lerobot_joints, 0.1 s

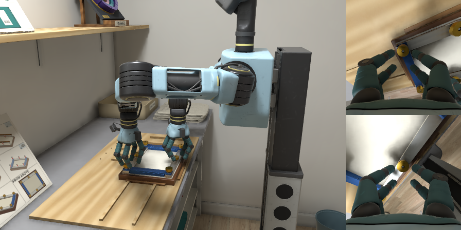R joints 60 18 -88 120 -119 98 67, 279 11 896, 0 0 -100, -83 -55 0, 33, tips 18 -24 131, 19 25 131, -19 24 131, -19 -23 131. L joints 99 34 -118 106 -89 66 -43, 434 116 903, 0 0 -100, -39 -92 0, 33, tips 19 24 131, 19 -25 131, -19 -23 131, -19 23 131. Torso joints 733. Base. Camera 56 1144 1403, 20 -94 -29, -98 -21 0
{"right_j1.pos": 59.9, "right_j2.pos": 17.5, "right_j3.pos": -87.6, "right_j4.pos": 120.3, "right_j5.pos": -118.8, "right_j6.pos": 98.4, "right_j7.pos": 66.6, "right_grip.pos": 29, "right_thumb_x.pos": 18.2, "right_thumb_y.pos": -24.5, "right_thumb_z.pos": 130.7, "right_index_x.pos": 18.6, "right_index_y.pos": 24.5, "right_index_z.pos": 131.3, "right_middle_x.pos": -18.6, "right_middle_y.pos": 23.5, "right_middle_z.pos": 130.7, "right_ring_x.pos": -18.6, "right_ring_y.pos": -23.3, "right_ring_z.pos": 130.9, "left_j1.pos": 99.5, "left_j2.pos": 33.7, "left_j3.pos": -118.1, "left_j4.pos": 106.4, "left_j5.pos": -89.0, "left_j6.pos": 66.0, "left_j7.pos": -42.5, "left_grip.pos": 29, "left_thumb_x.pos": 18.5, "left_thumb_y.pos": 24.4, "left_thumb_z.pos": 130.7, "left_index_x.pos": 18.6, "left_index_y.pos": -24.7, "left_index_z.pos": 130.7, "left_middle_x.pos": -18.6, "left_middle_y.pos": -23.3, "left_middle_z.pos": 130.8, "left_ring_x.pos": -18.6, "left_ring_y.pos": 23.2, "left_ring_z.pos": 130.8, "t1.pos": 733.3, "forward.pos": 0.0, "left.pos": 0.0, "turn_left.pos": 0.0}

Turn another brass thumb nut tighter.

{"right_j1.pos": 63.0, "right_j2.pos": 22.1, "right_j3.pos": -85.6, "right_j4.pos": 125.9, "right_j5.pos": -114.3, "right_j6.pos": 99.6, "right_j7.pos": 57.1, "right_grip.pos": 29, "right_thumb_x.pos": 18.3, "right_thumb_y.pos": -24.3, "right_thumb_z.pos": 130.7, "right_index_x.pos": 18.6, "right_index_y.pos": 24.7, "right_index_z.pos": 131.2, "right_middle_x.pos": -18.6, "right_middle_y.pos": 23.7, "right_middle_z.pos": 130.9, "right_ring_x.pos": -18.6, "right_ring_y.pos": -23.8, "right_ring_z.pos": 131.1, "left_j1.pos": 100.6, "left_j2.pos": 27.3, "left_j3.pos": -115.6, "left_j4.pos": 103.7, "left_j5.pos": -85.5, "left_j6.pos": 67.9, "left_j7.pos": -24.0, "left_grip.pos": 29, "left_thumb_x.pos": 18.5, "left_thumb_y.pos": 24.1, "left_thumb_z.pos": 130.6, "left_index_x.pos": 18.6, "left_index_y.pos": -25.0, "left_index_z.pos": 130.6, "left_middle_x.pos": -18.6, "left_middle_y.pos": -24.2, "left_middle_z.pos": 131.2, "left_ring_x.pos": -18.6, "left_ring_y.pos": 24.2, "left_ring_z.pos": 131.2, "t1.pos": 732.6, "forward.pos": 0.0, "left.pos": 0.0, "turn_left.pos": 0.0}
